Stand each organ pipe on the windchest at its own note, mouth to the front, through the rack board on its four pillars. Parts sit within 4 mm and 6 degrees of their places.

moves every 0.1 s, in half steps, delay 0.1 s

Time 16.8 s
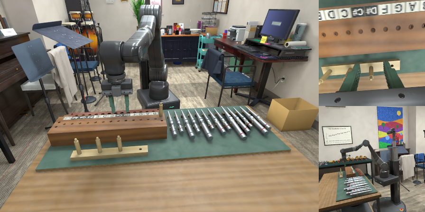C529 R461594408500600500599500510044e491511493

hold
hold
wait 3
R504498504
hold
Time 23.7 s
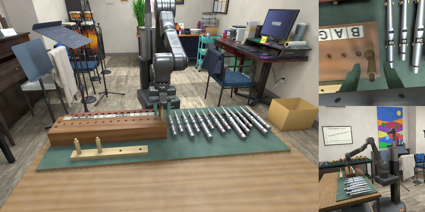C529 R504607424500600500599500510044e507504506

R498440502
R494426502
R478438496
R456462489
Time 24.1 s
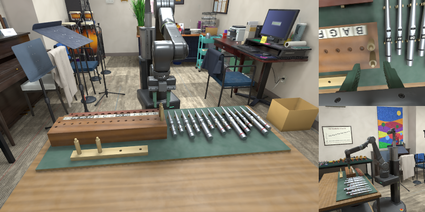C529 R503595424500600499599500510044e507502510

R428486479
R408498473
R398502471
R398504471
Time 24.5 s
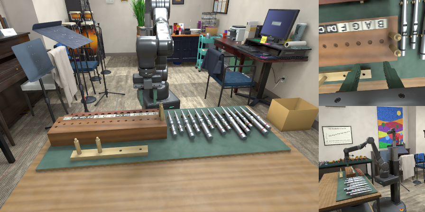C529 R487592419500600500599500510044e502503507

R398502471
R398502471
R396504471
R398504471
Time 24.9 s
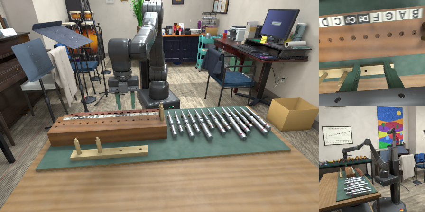C529 R464593412501600500599499511044e493508498

R402502473
R410502475500500502500
R432502483
R456500489
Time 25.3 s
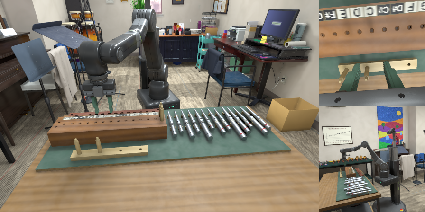C529 R444594406500600500599500511044e484515489

R480498496
R494498500500500500500
hold
hold
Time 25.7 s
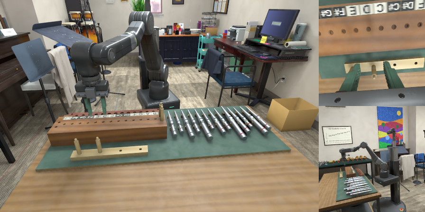C529 R440594405500600500599500511044e480518487

hold
hold
hold
R504498502
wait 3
R502508494
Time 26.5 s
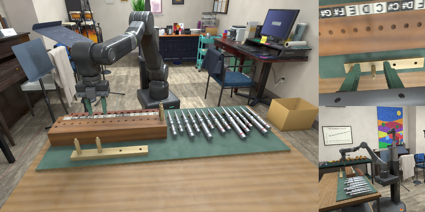C529 R440594405500600500599500511044e481518487

R502520484
R506538468
R507552456
R507564446
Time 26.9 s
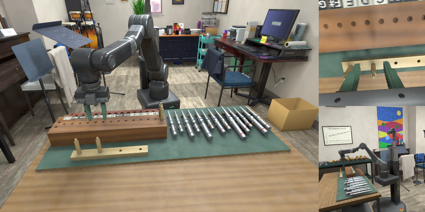C529 R441600400500600500599500511044e480521483

R507568446
R505564458
R504556472
R502544484
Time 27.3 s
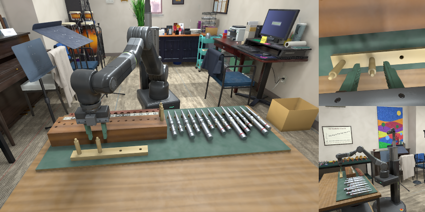C529 R442614389500600501599500511044e479532472

R502532492
R502516498
hold
R502498502
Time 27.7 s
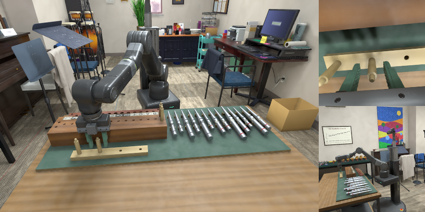C529 R442621387500600500599500511044e479537469

R502496502498500500463
hold
R500498502
hold
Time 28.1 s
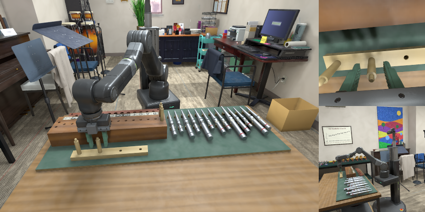C529 R442620387500600499599500511044e479536469

hold
hold
R502494502
R502482502
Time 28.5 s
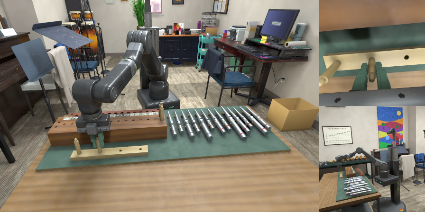C529 R442621387500600500599500511015e479536469

R500466506
R494444516
R488424528
R479418538
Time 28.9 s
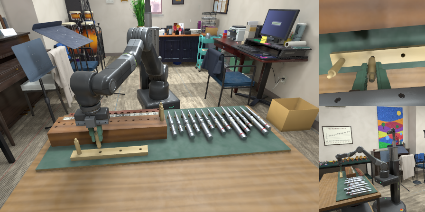C529 R441612389500600499599500511015e479534471

R467426546
R443452551502500500500
R423476551
R411494551
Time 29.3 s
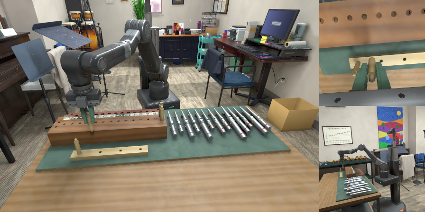C529 R431599399500600500599500511015e476526479

R407498551
R407498551
R407498551
R405500551
